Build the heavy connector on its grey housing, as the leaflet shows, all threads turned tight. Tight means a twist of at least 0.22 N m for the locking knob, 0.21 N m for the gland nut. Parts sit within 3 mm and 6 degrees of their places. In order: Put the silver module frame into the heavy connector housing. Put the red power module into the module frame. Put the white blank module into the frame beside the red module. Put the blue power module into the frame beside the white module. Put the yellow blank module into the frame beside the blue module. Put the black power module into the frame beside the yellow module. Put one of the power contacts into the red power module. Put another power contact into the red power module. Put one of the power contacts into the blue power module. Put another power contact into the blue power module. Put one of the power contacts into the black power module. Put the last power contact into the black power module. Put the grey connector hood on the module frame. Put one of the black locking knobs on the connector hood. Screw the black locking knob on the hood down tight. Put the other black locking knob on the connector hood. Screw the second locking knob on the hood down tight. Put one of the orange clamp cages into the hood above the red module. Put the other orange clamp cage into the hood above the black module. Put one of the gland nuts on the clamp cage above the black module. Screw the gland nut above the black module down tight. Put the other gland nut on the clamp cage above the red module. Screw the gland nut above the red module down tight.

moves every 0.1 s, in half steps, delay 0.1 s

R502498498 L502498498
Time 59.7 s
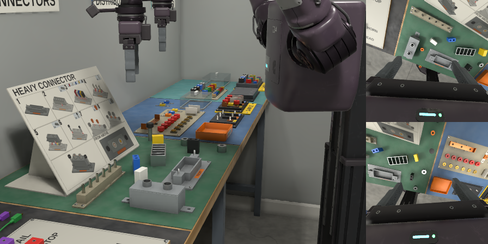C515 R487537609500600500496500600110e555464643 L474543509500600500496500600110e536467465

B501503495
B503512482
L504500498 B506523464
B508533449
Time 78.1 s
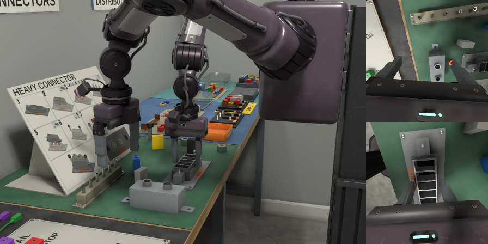C515 R506609538500600500404500528054e518503602 L467586488500600500548500588110e499492425

hold
hold
R503482501e504484500 L499498485
R503468507501498502500 L492498469
R504470533504486500500 L491498459
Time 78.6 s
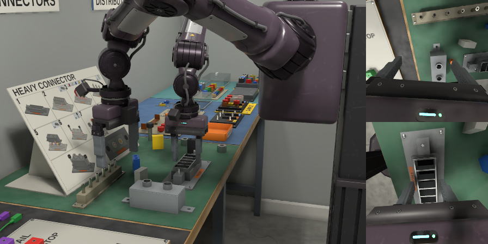C515 R506606538500600500404500528054e519502602 L467586485500600500548500588110e500492424

R506480566507474497500 L491500459
R502486595512462498500 L494500472
R497490610515452499500e538466543 L498498488
R490490615515448501500e541466540 L500496496
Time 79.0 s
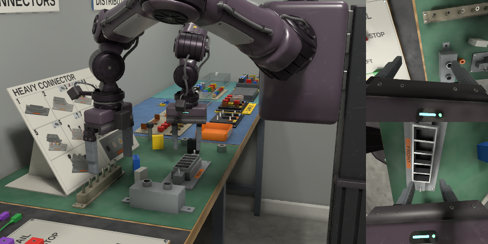C515 R506602554500600507400500505054e524496609 L464587478500600500548500588110e503494419

R485490613516446502500e543470539
R476492612517444504500e541474536
R469492608517444506500e542492544
R459492606516442509500e547522561
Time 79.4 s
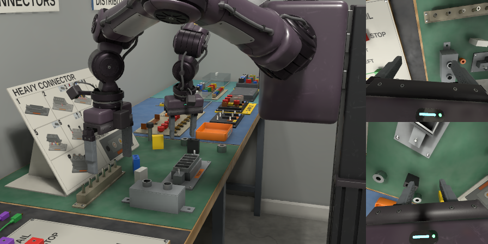C515 R501600579493598518407500464054e534489618 L464586477500600500548500588110e504494418

R449492603516438509500e554542574 L503500501
R441492598515438511500e558556572
R434492590514438514500e560554563
R424494581513436517500e560550552
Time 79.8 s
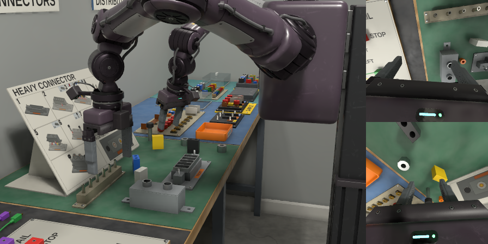C515 R487599603474594521437500422054e550499637 L464586477500600500548500588110e504494418

R416492571511436517500e557550542
R410492562509438518500e544546530
R403494554505438519500e526532518
R398494546503440520500
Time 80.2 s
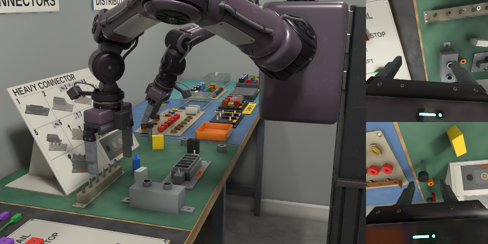C515 R470598616457589512473500404054e559507643 L464586477500600500548500588110e504495418

R394492536501442519500e482528498
R392492526500444517500
R394494519498446518500
R404496511496452517500
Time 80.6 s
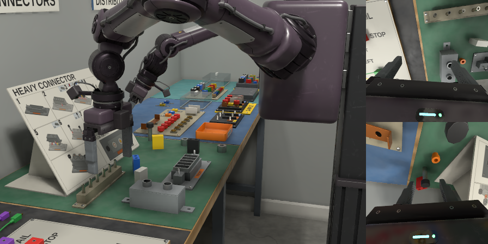C515 R446597625445583491516500401054e556512643 L464586477500600500548500588110e503494418

R418496504494460513500
R435496499495470510500
R452498497497478508500
R471500496500486504500
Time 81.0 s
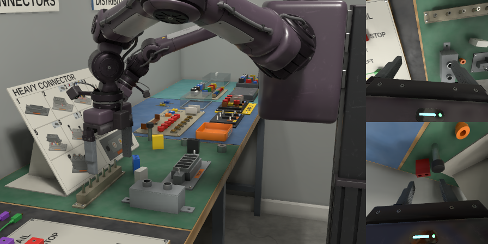C515 R430597627443578474542500409054e544516637 L464586477500600500548500588110e504494418

R485500495499492503500
R494500496499496503500
hold
hold
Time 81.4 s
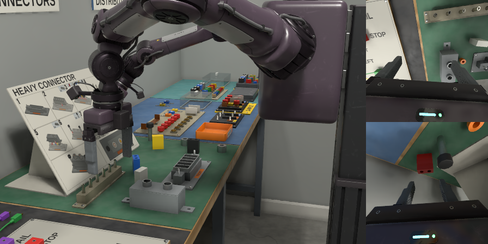C515 R426598627443577470547500412054e539519633 L464586477500600500548500588110e504494418

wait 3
R503498497 L501500497
hold
L503498497
hold
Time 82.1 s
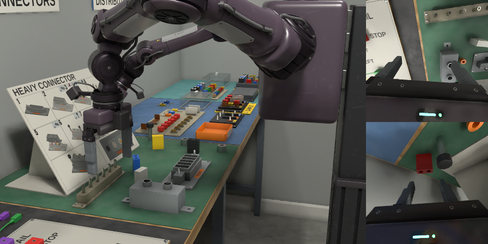C515 R426598627443577470547500412054e539519633 L464587477500600500548500588110e504494418

hold
R503510501
R501524504
R503532503
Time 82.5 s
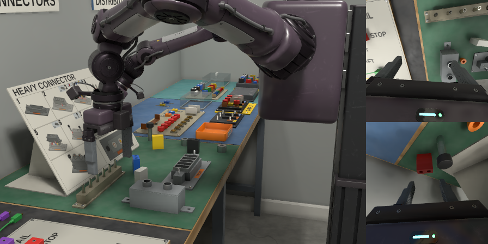C515 R426599627443577470547500412054e538519633 L464586477500600500548500588110e504495418

R503532501
R503520501
R504508499
R504500499
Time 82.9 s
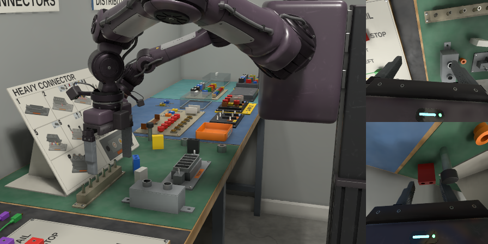C515 R426606627443577470547500412054e537523632 L464586477500600500548500588110e504494418

hold
hold
R502498499500500500460
R502498499500500500460
R504498499500500500460
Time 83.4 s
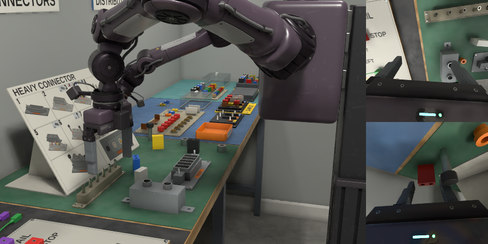C515 R426606627443577470547500412054e537523632 L464586477500600500548500588110e504495418

R504498499
hold
hold
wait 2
R502498499500500500460
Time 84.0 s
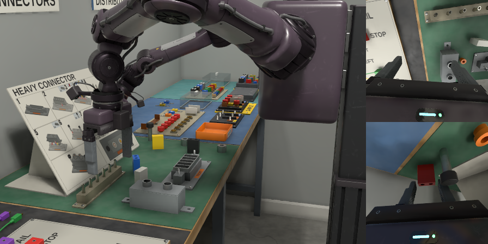C515 R426606627443577470547500412040e537523632 L464586477500600500548500588110e504495418

R502498499500500500463
hold
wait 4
R504480499
R504460499
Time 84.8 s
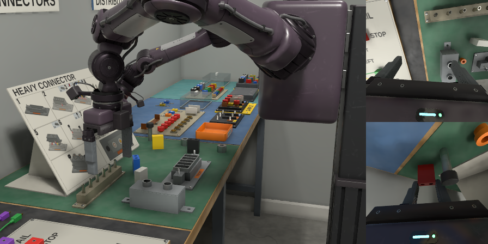C515 R426606627443577470547500412036e537523632 L464586477500600500548500588110e504495418

R504442499
R506434500
R519432495500498500500
R539436489500494500500
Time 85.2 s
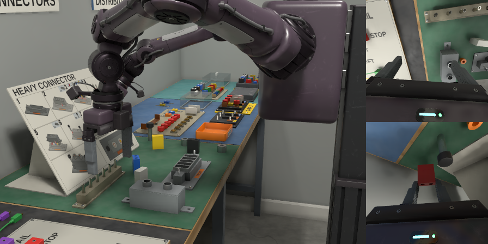C515 R426595627443577470547500412036e539517634 L464586477500600500548500588110e504495418

R568448481499490498500
R593460473499486498500
R604472464499484498500e577476533
R604482458499484496500
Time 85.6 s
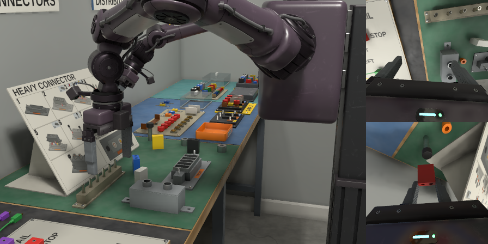C515 R442582623446577466554500416036e558508643 L464586477500600500548500588110e504495418

R601490451499482496500
R600494447500480496500e566514522
R597498441500480496500
R593500436499480496500 L502500499
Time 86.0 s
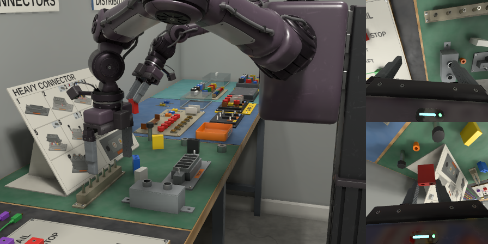C515 R462580613452578460563499422036e570509647 L464586477500600500548500588110e504495418

R588502428499480498500
R583506421499478498500
R577508415500478496500
R568508410500480496500
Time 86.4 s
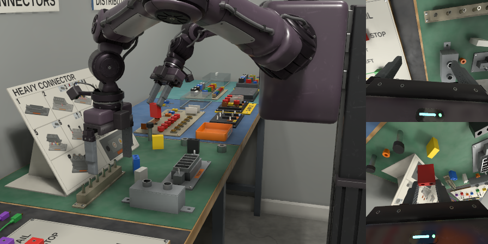C515 R481581598460579453574498433036e582513649 L464586477500600500548500588110e504495418

R560510404500480496500e489490500
R552512401499480498500
R545512399499480498500
R540512397499480498500
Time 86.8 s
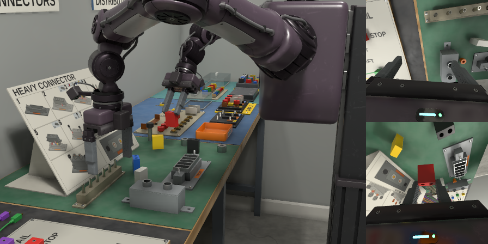C515 R496584575471580447584496446036e578511649 L464587477500600500548500588110e504495418

R530512394501482497500
R524512395501482497500e406478474
R517512393499482498500e398480464
R511512395499484498500e397484456
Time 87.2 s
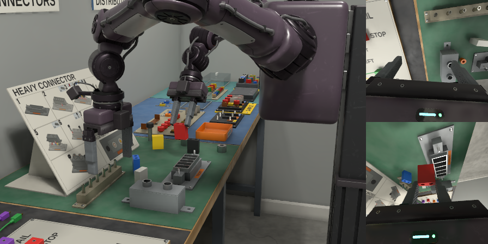C515 R501587554479581445590494458036e565508646 L464586477500600500548500588110e504495418

R507512405499486498500e403494449
R503510419500488500500
R500506438500492500500
R499504453500494500500
